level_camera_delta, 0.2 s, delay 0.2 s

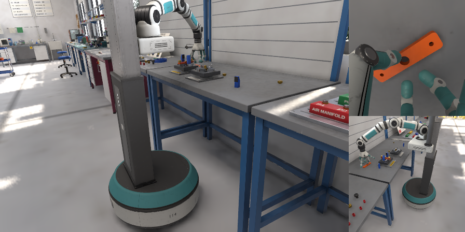R 186 284 2024, 0 100 -1, 94 0 35, 36, tips 0 -26 147, 113 -37 129, 15 21 146, -15 21 147, -113 -37 129. Base. Camera 1150, -2 35 93, 100 6 0

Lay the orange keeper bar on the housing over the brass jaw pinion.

R503515498502500499505t500497500i500500500m502503500r498502500l500500500 B500500500
